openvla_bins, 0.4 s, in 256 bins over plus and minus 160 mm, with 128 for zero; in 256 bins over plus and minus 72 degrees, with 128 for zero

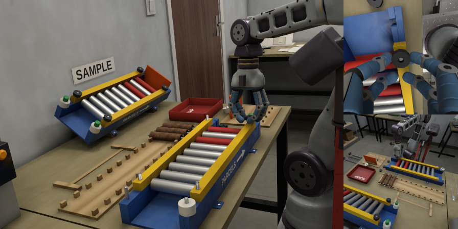R 230 10 1032, 5 97 23, 83 9 -56, 25, tips 18 -20 147, 18 21 147, -18 10 144, -18 -13 145. Camera 434, -10 -95 -30

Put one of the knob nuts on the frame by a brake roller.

137 128 127 121 66 108 59 128 125 129 128 131 128 128 131 128 128 125 128
